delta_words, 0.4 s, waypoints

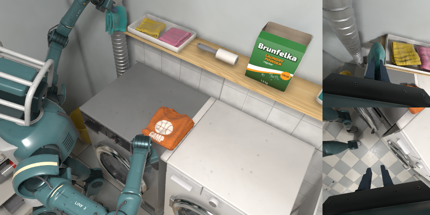R -59 983 509, 1 100 -1, 92 0 39, 26. L -241 654 1270, 42 71 56, 80 0 -59, 10. Base. Camera 1998, 1 75 66, 100 -1 0

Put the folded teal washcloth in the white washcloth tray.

R right 0 L left 42 away 15 ccw 3 close 3 B500499468
